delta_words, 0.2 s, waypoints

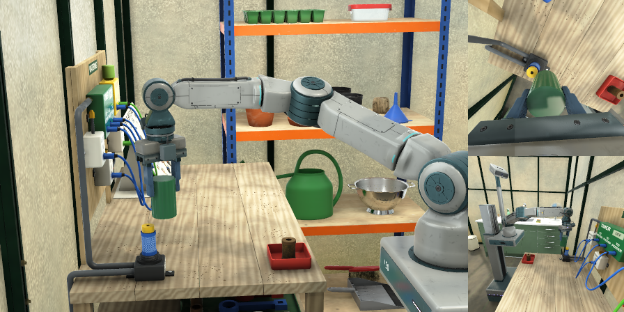R -175 431 1440, 1 100 1, 82 -1 57, 57. Base. Camera 650, 0 24 97, 100 2 0

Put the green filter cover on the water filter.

R left 34 down 6 near 2 cw 5 tipleft 1 close 10
